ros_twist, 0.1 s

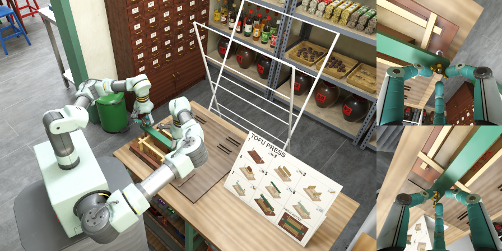R 494 95 152, 0 0 -100, 92 39 0, 28, tips 0 -22 147, 19 11 147, -19 11 146. L 430 341 137, 0 0 -100, -94 34 0, 28, tips 0 22 133, 19 -11 133, -19 -11 132. Base. Camera 17 -775 1243, 37 62 -69, 86 -51 1

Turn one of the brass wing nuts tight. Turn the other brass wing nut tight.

right_twist: {linear: {x: 0.012, y: -0.008, z: -0.001}, angular: {x: 0.05, y: -0.04, z: -2.08}}
right_gripper: {position: 0.028}
right_thumb: {thumb_x: 0.000, thumb_y: 0.000, thumb_z: 0.000}
right_index: {index_x: 0.000, index_y: 0.000, index_z: 0.000}
right_middle: {middle_x: 0.000, middle_y: 0.000, middle_z: 0.000}
left_twist: {linear: {x: 0.005, y: -0.020, z: 0.004}, angular: {x: 0.01, y: 0.00, z: -2.12}}
left_gripper: {position: 0.028}
left_thumb: {thumb_x: 0.000, thumb_y: 0.000, thumb_z: 0.000}
left_index: {index_x: 0.000, index_y: 0.000, index_z: 0.000}
left_middle: {middle_x: 0.000, middle_y: 0.000, middle_z: 0.000}
cmd_vel: {linear: {x: 0.000, y: 0.000}, angular: {z: 0.00}}
